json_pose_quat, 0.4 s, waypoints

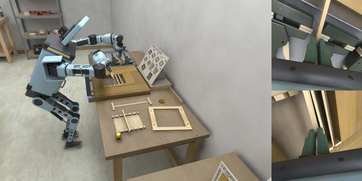R 509 -25 925, 50 0 -87, 87 0 50, 6. L 662 319 930, 0 -1 -100, -97 -25 0, 6. Base. Camera 370 -1599 1712, 21 81 -54, 97 -23 4
{"right": {"position": [0.509, -0.025, 0.925], "rotation": [0.180, 0.683, 0.684, 0.183], "gripper": 0.006}, "left": {"position": [0.662, 0.319, 0.930], "rotation": [0.001, 0.792, -0.611, 0.003], "gripper": 0.006}, "base": [0.000, 0.000, 0.000]}

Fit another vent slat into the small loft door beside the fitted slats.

{"right": {"position": [0.510, -0.025, 0.925], "gripper": 0.000}, "left": {"gripper": 0.000}, "base": [-0.028, -0.034, 0.037]}
